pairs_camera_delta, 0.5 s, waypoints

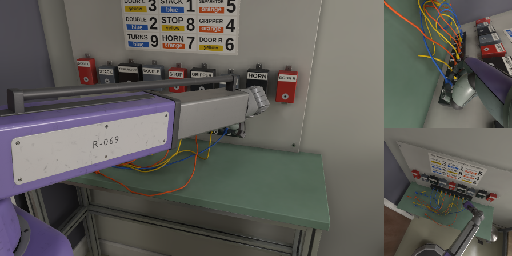R 120 14 1071, 25 51 82, -88 -23 41, 0, tips 17 37 104, 19 60 104, 7 33 70, -8 29 64, -17 31 56. Base. Camera 1367, -1 -91 -42

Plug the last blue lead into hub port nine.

position x=+5 y=-10 z=+30 rotation rx=-0.4 ry=-7.5 rz=-2.8 thumb thumb_x=+2 thumb_y=+8 thumb_z=-4 index index_x=+1 index_y=-6 index_z=-3 middle middle_x=+0 middle_y=+0 middle_z=+0 ring ring_x=+0 ring_y=+0 ring_z=-1 little little_x=+1 little_y=+0 little_z=+2 | base forward=+0 left=+0 turn_left=+0.0
